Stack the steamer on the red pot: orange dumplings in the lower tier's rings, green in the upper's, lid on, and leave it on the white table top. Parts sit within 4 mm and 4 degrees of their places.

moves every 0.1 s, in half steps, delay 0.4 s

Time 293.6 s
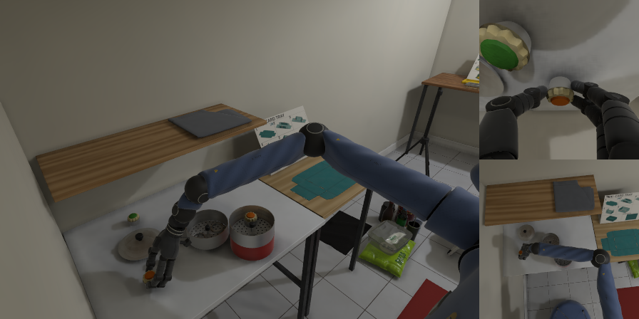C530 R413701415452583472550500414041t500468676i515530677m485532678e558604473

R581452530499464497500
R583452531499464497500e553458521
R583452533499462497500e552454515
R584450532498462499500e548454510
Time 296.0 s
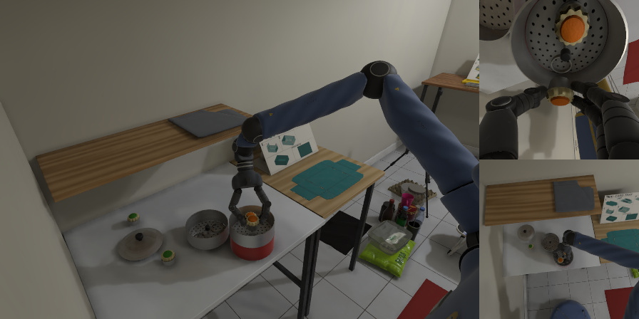C530 R498671446509583445599500516041t500468676i515530677m485532678e603560481

R502560501
R500556500e486546522
R501542496e488546521
R501526496e492538516
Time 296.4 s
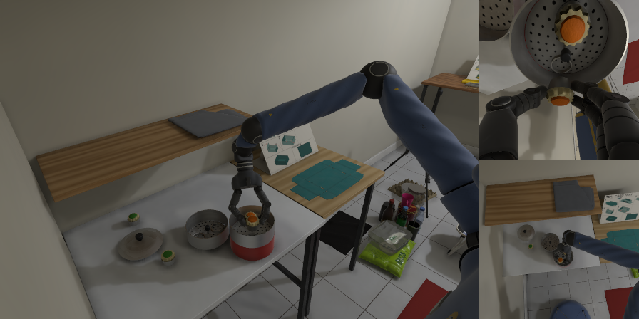C530 R499675446509583446599500516041t500468676i515530677m485532678e602563482

R501510496500500500500
hold
hold
R499500497t500512497i500491498m500488497
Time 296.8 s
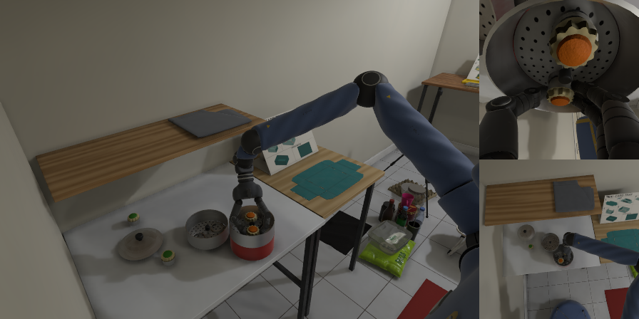C530 R499686447509583445599500515041t500468676i515530677m485532678e600571486

Rt500504499i500497499m500496499
Rt500499500i500501500m500501500
Rt500498500i500502500m500502500
Rt500497500i500503500m500503500
Rt500497500i500504500m500504500
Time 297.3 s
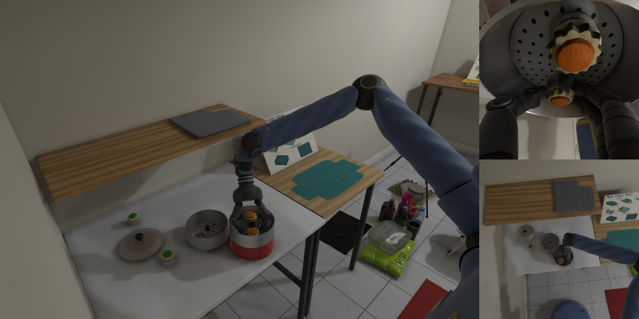C530 R499687447509583445599500515041t500468676i515530677m485532678e600572486

Rt500497500
hold
R501492496i500502500
R499474497t500499500
R501452498
R499436497t500499500
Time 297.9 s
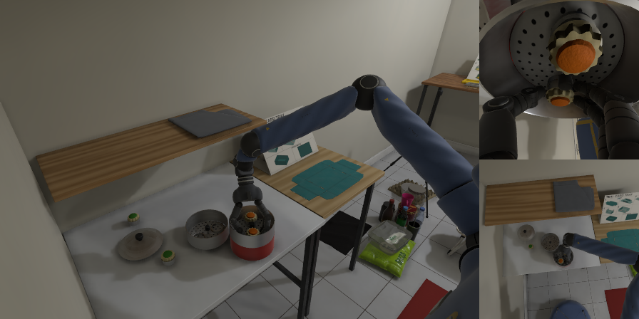C530 R499687447509583445599500515051t500463676i515535678m485537678e600572486

R498432496504500501500t500503500i500497500m500496500
R485436497513498502500t500511500i500489500m500488500
R473444497524498504500
R464450496530496505500t500506500i500494500m500494500
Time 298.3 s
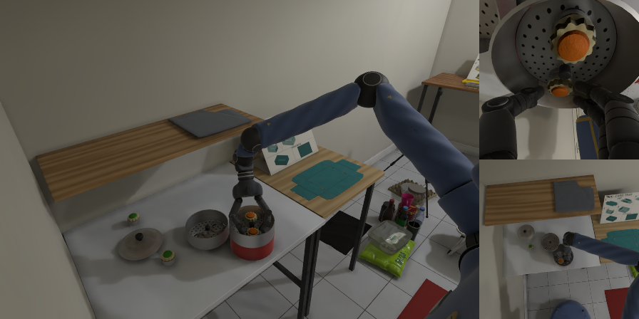C530 R499679447508583445599500515053t500462676i515537678m485538678e602567485

R461454498534496506500t500504499i500497499m500497499
R454466501536496507500t500502500i500498500m500497500
R450482503536498507500t500503499m500497499
R445500507536498507500t500509498i500494499m500493498
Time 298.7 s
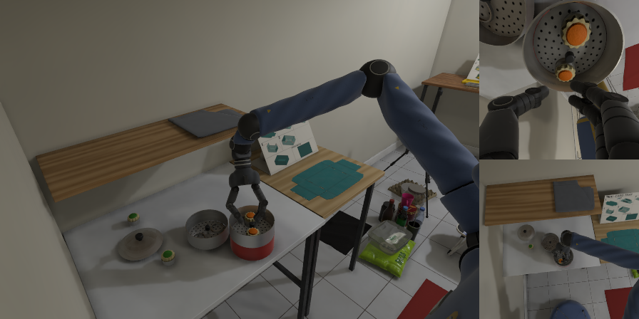C530 R494667447507591458599500517033t500472676i515527678m485527678e600555476

R438514510538496508500t500501501i500499501m500498501e437488451
R436524510538496508500t500502500i500498500m500498500e432508462
R435528512538496508500t500506499i500494499m500494499
R437532516538498508500t500498501i500500501m500501501e429516458
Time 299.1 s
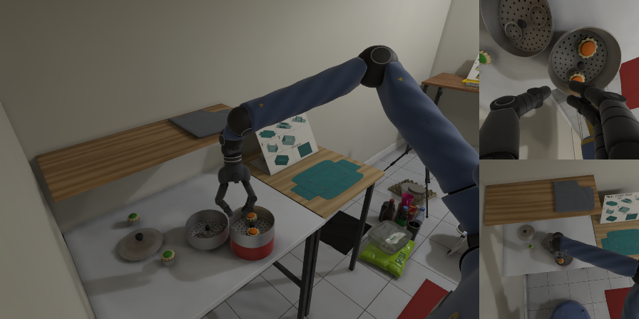C530 R483663449503599483598501519026t500476675i515525677m485524677e590545463

R439534517538498508500i500501501m500502501e431530471
R446542520538496508500e431536474
R451550523538496508500e435542479
R460554524537496510500e441550488
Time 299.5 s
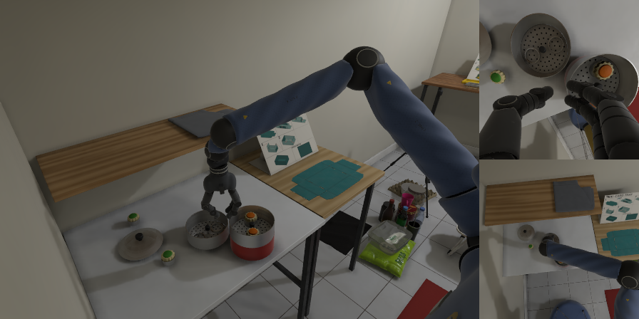C530 R469669453497600510598500521017t500480675i515520677m485519677e575546453

R472556525533498508500e447546486
R483546518527498506500
R490532512520498506500
R498516503
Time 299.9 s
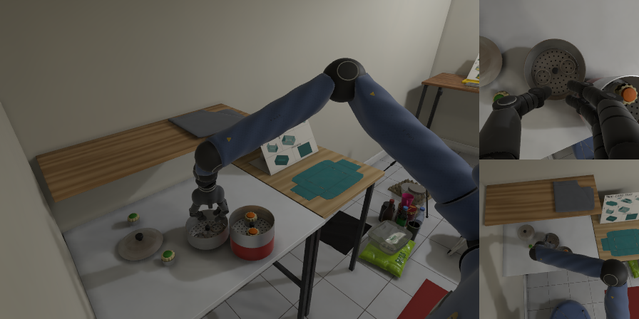C530 R458679459492593535597500524025t500475677i515523678m485523678e562554449

R502506501504500501500
hold
hold
hold
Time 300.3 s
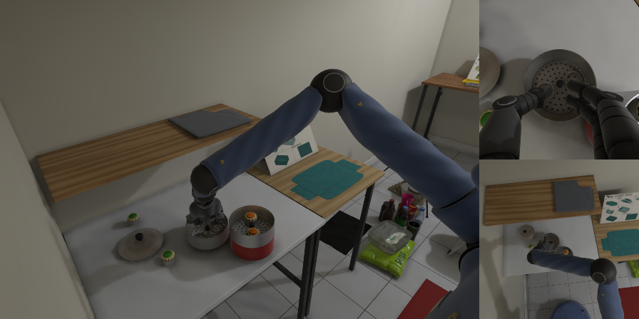C530 R455687463488587547597500525025t500475677i515523678m485523678e556558446

hold
hold
R501498498
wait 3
R498514503
R492532512
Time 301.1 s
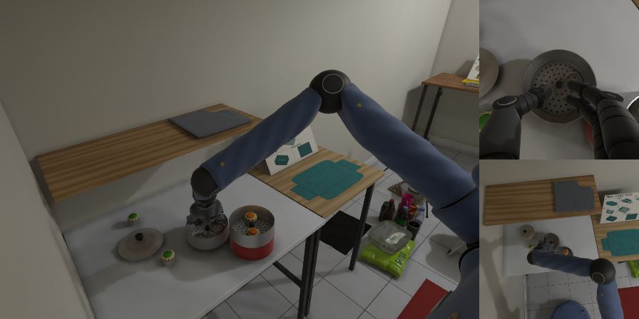C530 R455687463489587548597499525025t500475677i515523678m485523678e556558445

R490548519
R490552522499500502500t500504500i500495500m500496500e486554529
R496544517t500505500m500495500e490550529
R499532509t500505500i500494500m500495500
R500514500t500502499i500498499m500498499
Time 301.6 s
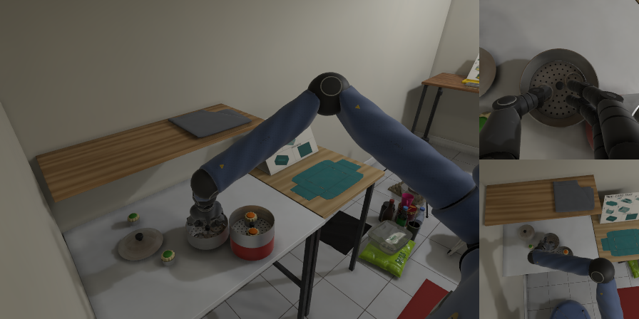C530 R454692465489587548597499525025t500475677i515523678m485523678e553563447

Rt500505498i500496498m500496498
Rt500509497i500493498m500493498
Rt500508498
Rt500509497i500492498m500492498
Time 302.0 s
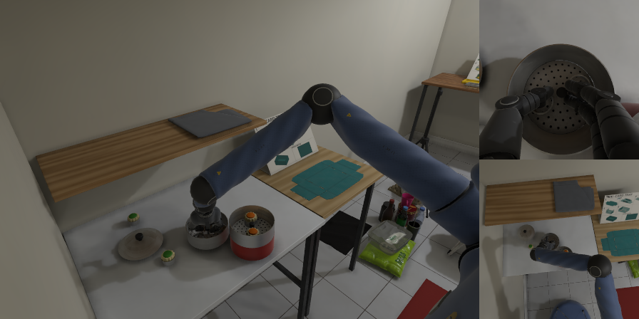C530 R453701469488587547597500524016t500480677i515518678m485519678e552569451

Rt500510496i500492497m500491497
Rt500511496i500491497m500491497
hold
hold
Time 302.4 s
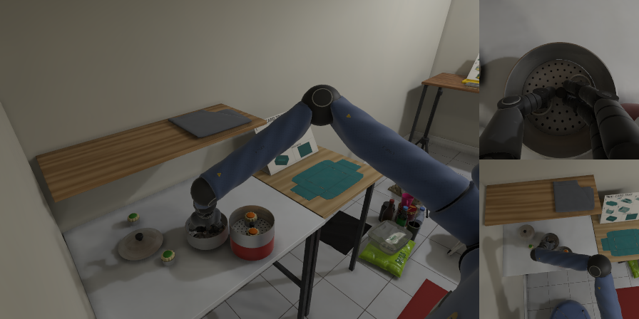C530 R453701469488587547597500525008t500484675i515514677m485515677e552569451

R500474500500498500500m500491497
R498450503500494500500
R494422506500484500500
R494404506501476498500
R497394508501472498500
R504396508500468500500e563440510
R518404502500466500500
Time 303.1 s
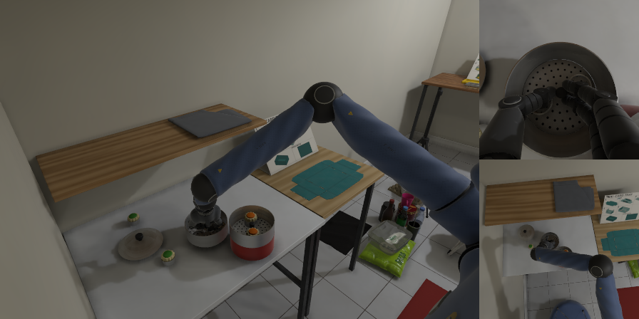C530 R452695469486587547596500528008t500484676i515514677m485515677e557564452

R534412496500466500500
R556434484500464500500
R575454477498464499500
R591472471498464499500e612472545
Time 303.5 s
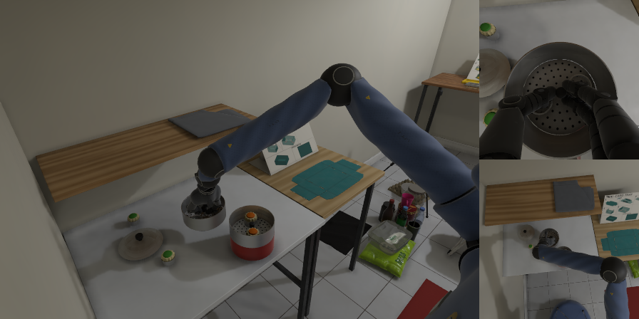C530 R452673471476587543587499549008t500484676i515514677m485515677e571550453

R596486467498466499500e612482545
R598498464498466499500e609492545
R598504464498466499500e609502545
R595510465498468499500e601510543
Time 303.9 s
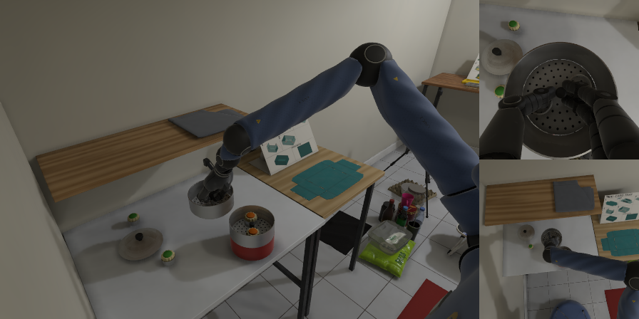C530 R465661468466587536571499570008t500484676i515514677m485515677e594540461

R587516466498472499500e591520543
R566514472498478499500e569536548
R545512479499484497500e548548551
R522508488499492497500
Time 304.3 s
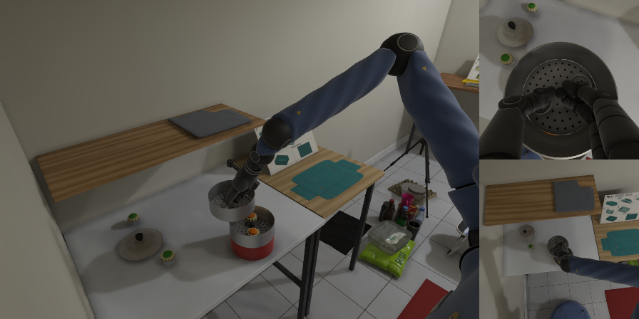C530 R486661460457587526551499586008t500484676i515514677m485515677e618539470

hold
R501496496498500499500
R501496496
hold
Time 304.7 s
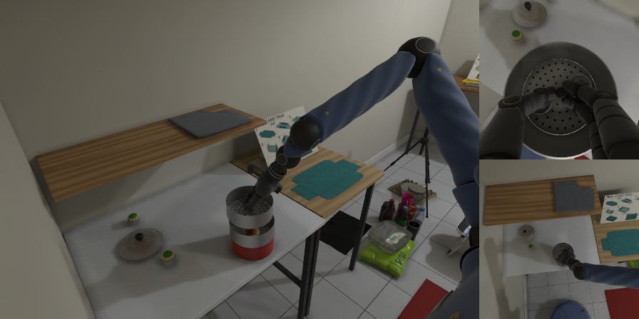C530 R499664455454587520537499593008t500484676i515514677m485515677e628545478

hold
hold
R501510496498498499500
R501522496
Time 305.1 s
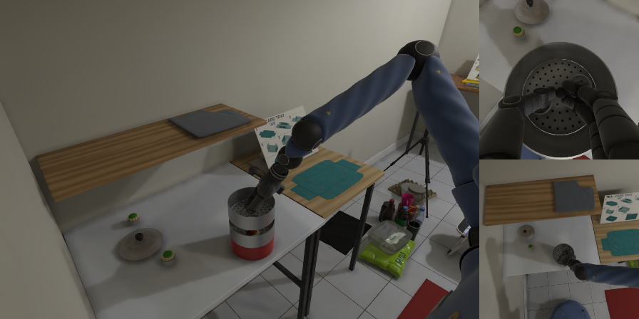C530 R499664455455587519537499593008t500484676i515514677m485515677e629546478

R501524498497498501500
R501520498
R501516496
R500512493
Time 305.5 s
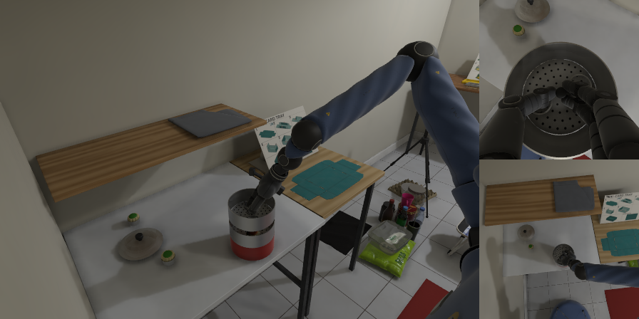C530 R499667455455588517536500593008t500484676i515514677m485515677e628547479

hold
R501500496
hold
hold
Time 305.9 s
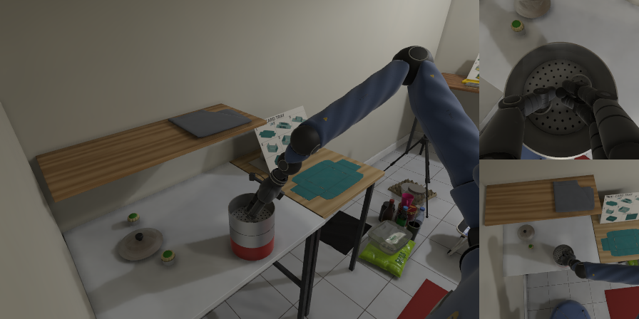C530 R499671455454587516536501593008t500484676i515514677m485515677e627550481

Rt500505498i500496498m500495498
Rt500501500i500499500m500499500
Rt500498500i500501500m500502500
Rt500497500i500503500m500503500
Rt500496500i500504500m500504500
Rt500495500i500506500m500505500
Ri500506500
Rt500497500i500504500
R499484497t500498501
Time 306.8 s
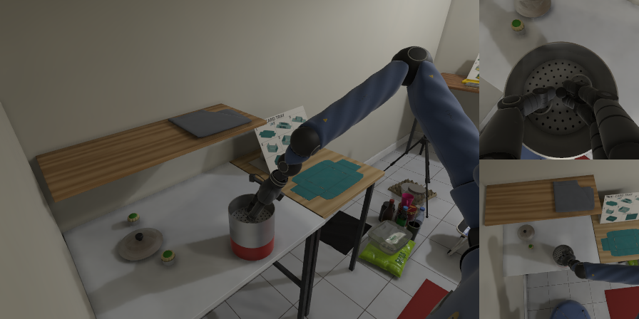C530 R499672454454587516536501593013t500482676i515517678m485518677e627550481

R499460497
R498444499e519476486
R496440499
R477448502503504502500t500491500i500509501m500509501
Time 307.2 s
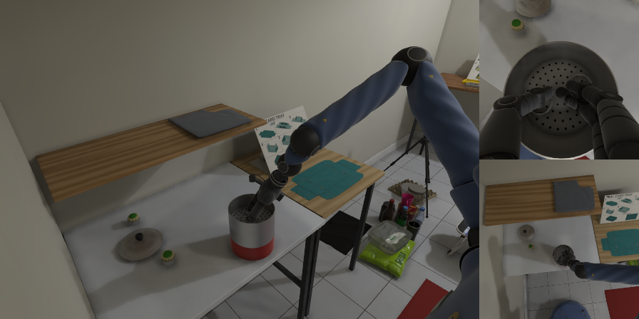C530 R499672454454588516536501593022t500477676i515522678m485522678e627550481

R450458510504508505500t500483500i500517501m500518501
R426466518506510509500t500480500i500520500m500520500
R409472526507510512500e440496482
R399480527508510513500
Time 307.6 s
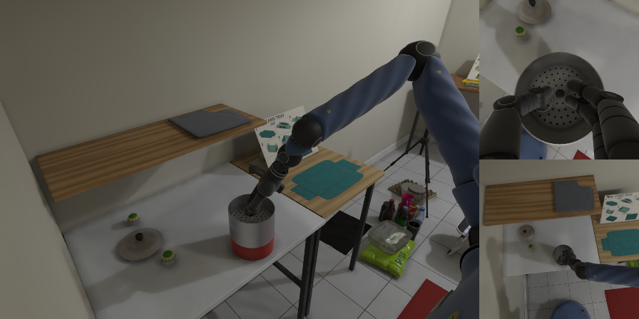C530 R498660455454587517536501593024t500476677i515523678m485522678e630544477

R395492524508510513500m500503500
R396510523507510512500
R398524524507510512500e410530488
R399534522508508510500e408534487
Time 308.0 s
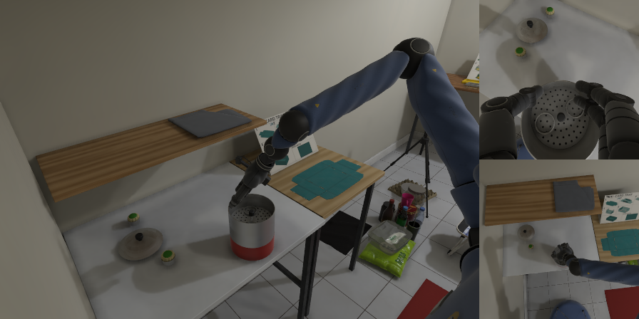C530 R481654460450584523542500591063t500456677i515542678m485542678e616543473

R402538522508506510500e410542488
R402542522508508510500
R402542522507508512500
R399540519505506511500e415574499
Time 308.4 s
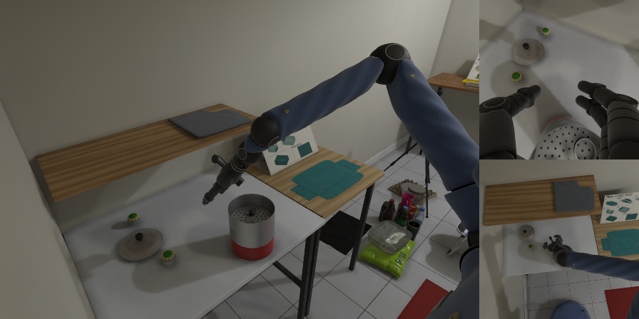C530 R458657466447579531549499587066t500455677i515544678m485543678e596548470

R400538520506506509500e418588504
R400540520506508509500
R401542519506506509500
R400540518506506509500
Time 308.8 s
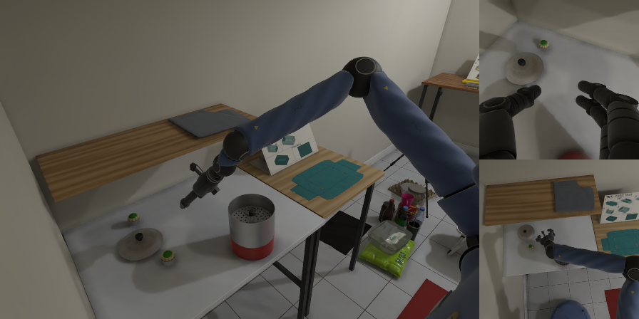C530 R437666472444575537554499584066t500455677i515544678m485543678e578559467

R400542518506506509500
R401542516504504508500
R401542516504504508500
R402542517504504508500
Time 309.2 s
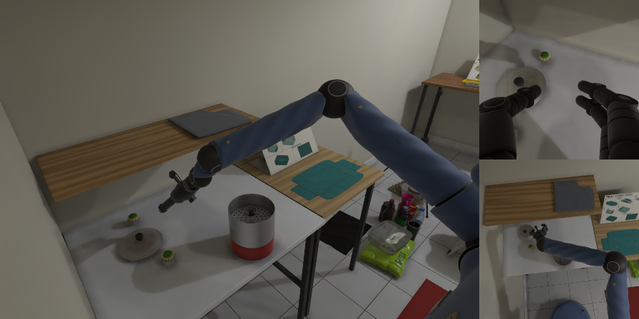C530 R415675477443571542558499581066t500455677i515544678m485543678e560574462

R405540514504504508500e426604456
R419532514e437600461
R440526511504502505500
R463512505
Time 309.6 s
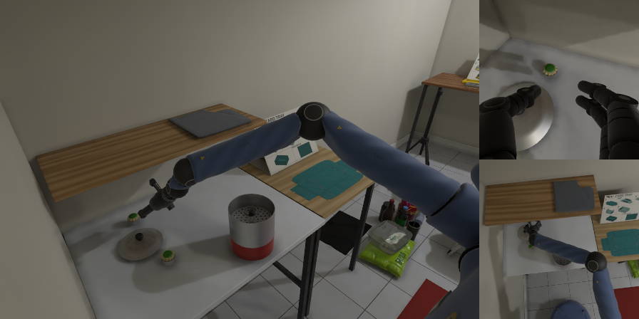C530 R393685482442568545561499579066t500455677i515544678m485543678e542590452

hold
R500496500
hold
hold
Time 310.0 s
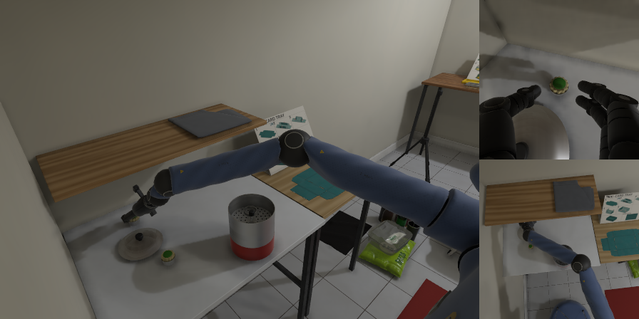C530 R377692485441566547563500578066t500455677i515544678m485543678e532605444

hold
hold
hold
R494508506e494536498
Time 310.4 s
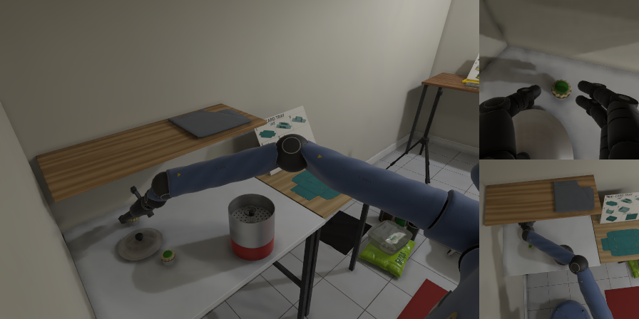C530 R376692485441565548563500578066t500455677i515544678m485543678e532605444

R486522517e488560497
R480540523e481570485
R477542521t500504500i500496500m500496500
R482538512t500512500i500488500m500488500
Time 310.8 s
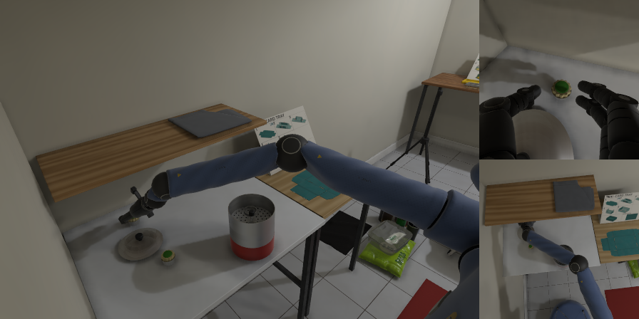C530 R376693486441565548563500578066t500455677i515544678m485543678e532607445

R492528504t500512500m500488500
R499512502t500512500i500488500m500488500
R501500498501500503500t500503499i500498499m500498499
Rt500508498i500496499m500494499
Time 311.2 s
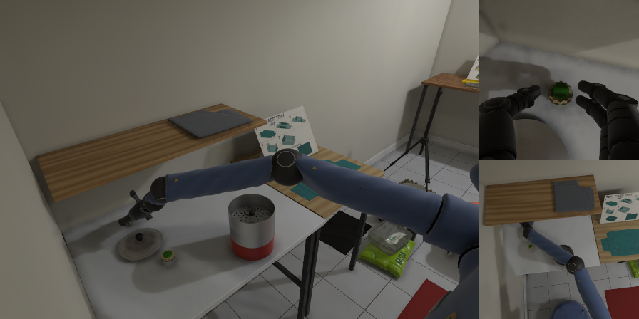C530 R371702491441565548563500578059t500459677i515540678m485540678e528618441

Rt500515495i500491497m500489497
Rt500517494i500488497m500487496
Rt500518495i500487497m500484496
Rt500517495i500487497
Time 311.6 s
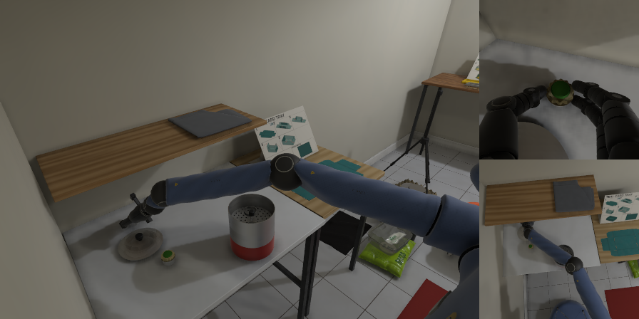C530 R371704491440564548563500578044t500466677i515533678m485533678e528620442

hold
hold
hold
hold
hold
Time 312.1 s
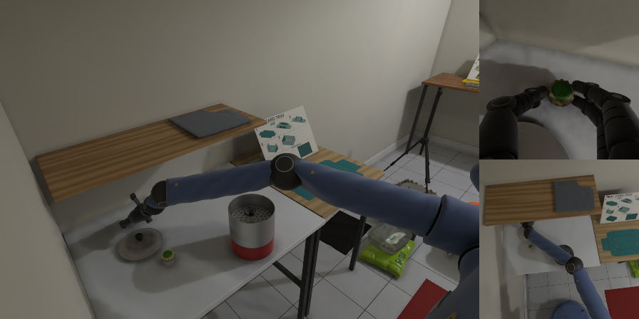C530 R371704491440564548563500578041t500468676i515532677m485533678e528620442

hold
R508482498
R519468496500502500500
R542460491500508500500
R564460487501512498500
R581456489501514498500
R591452486500516500500
R594452485500516500500
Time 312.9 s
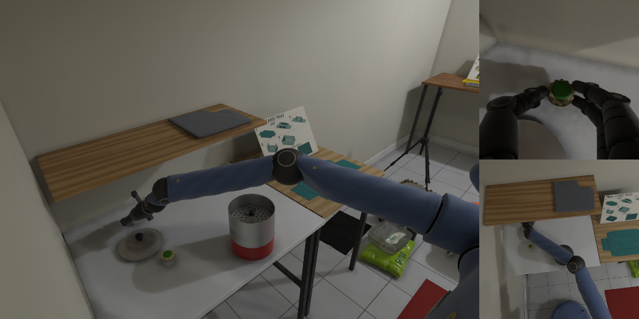C530 R375699490441564549565500576041t500468676i515532677m485533678e532614446

R594454485499518497500
R594454485499518497500
R593454482499518497500
R595452483499520497500
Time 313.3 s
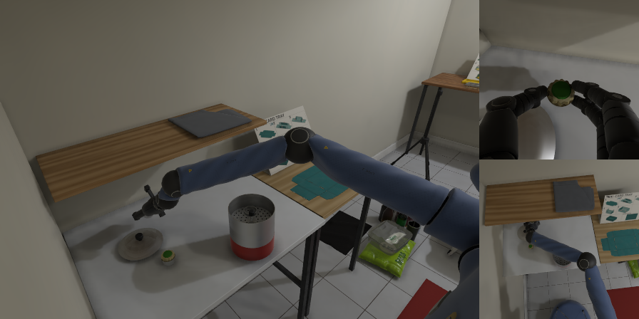C530 R394690488446563556572501569041t500468676i515532677m485533678e543600457

R593452482499522497500
R593454482499520497500e521456502
R593452482501520496500e520424480
R595452483502518497500e520402463
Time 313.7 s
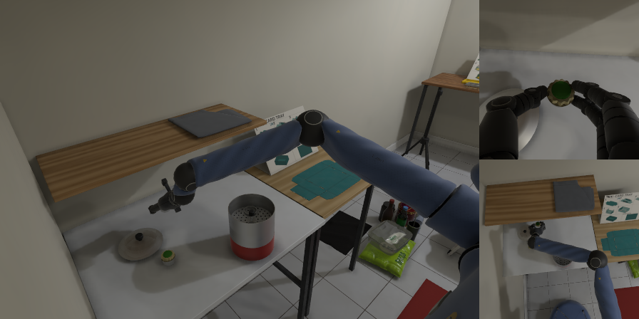C530 R415680485454564562581501559041t500468676i515532677m485533678e552590463

R594450481501516498500e525398459
R598452483499514497500e535408468
R596454485498512496500e540414472
R598454483498510496500e543418471
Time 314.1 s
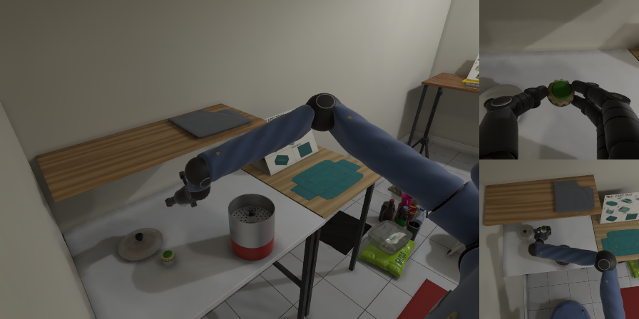C530 R435671481462563567587501548041t500468676i515531677m485533678e559573461

R595454479499510497500e544430476
R596458477499514497500e538428460
R595462476499518497500e532430452
R595466472499522497500e521428435
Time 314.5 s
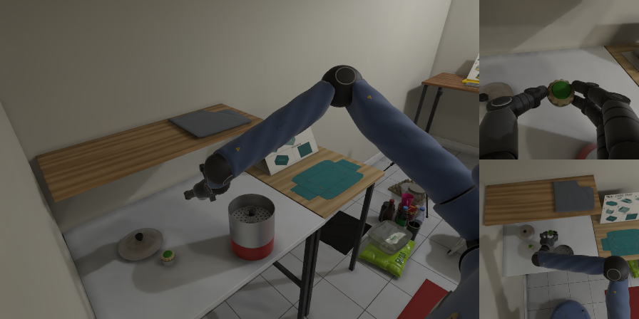C530 R456661478467564570591501542041t500468676i515531677m485533678e569552455

R596476470499528497500e507428416
R593494468499532497500e490446414
R584510464499532497500e475466421
R562518471499528497500e468478429
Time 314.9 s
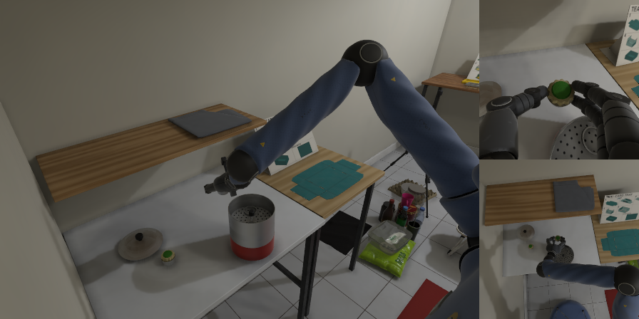C530 R477654473475564573595501532041t500468676i515531677m485533678e578536444

R540518479501522498500e470494451
R520512487e479506481
Re489506498
hold
